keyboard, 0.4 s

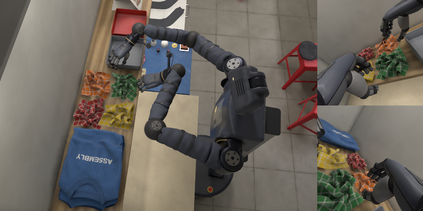R -197 1249 766, -27 90 -34, -64 -43 -63, 38, tips 15 21 124, 21 73 125, 4 74 125, -13 73 121, -27 75 110. L -49 1249 655, -28 96 6, 95 26 16, 38, tips 15 -20 124, 21 -73 125, 4 -73 125, -12 -73 122, -27 -75 109. Base. Camera 1784, 1 92 39, 100 -1 0

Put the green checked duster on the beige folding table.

R> a1 s2 L> a1 s2 x1 B -1 0 -0.2
